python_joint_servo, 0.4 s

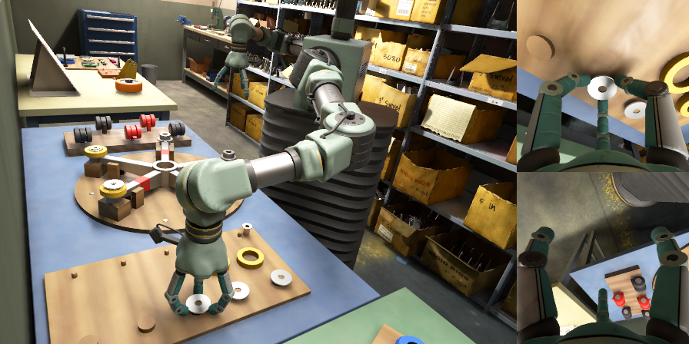R joints 90 36 -78 116 -129 126 126, 428 -144 199, 0 0 -100, 0 100 0, 142, tips 0 -82 147, 71 41 147, -71 41 147. L joints 106 122 -113 74 -124 95 -132, 51 758 25, 0 0 -100, 53 -85 0, 41, tips 0 27 146, 25 -14 147, -25 -14 146. Torso joints 353. Base. Camera -177 1191 523, 29 -86 -42, -92 -37 12
right.servo_j([1.566, 0.635, -1.359, 2.033, -2.252, 2.193, 2.204])
right.gripper.move(0.142)
right.move_thumb(0.000, -0.082, 0.147)
right.move_index(0.071, 0.041, 0.147)
right.move_middle(-0.071, 0.041, 0.147)
left.servo_j([1.856, 2.133, -1.966, 1.294, -2.170, 1.652, -2.310])
left.gripper.move(0.041)
left.move_thumb(0.000, 0.027, 0.146)
left.move_index(0.025, -0.014, 0.147)
left.move_middle(-0.025, -0.014, 0.146)
torso.move(0.353)
base.move(0.000, 0.000, 0.000)

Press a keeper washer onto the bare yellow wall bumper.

right.servo_j([1.566, 0.636, -1.359, 2.033, -2.252, 2.193, 2.203])
left.servo_j([1.817, 2.129, -1.918, 1.342, -2.174, 1.682, -2.280])
left.gripper.move(0.026)
left.move_thumb(0.000, 0.016, 0.142)
left.move_index(0.010, -0.006, 0.141)
left.move_middle(-0.011, -0.007, 0.140)
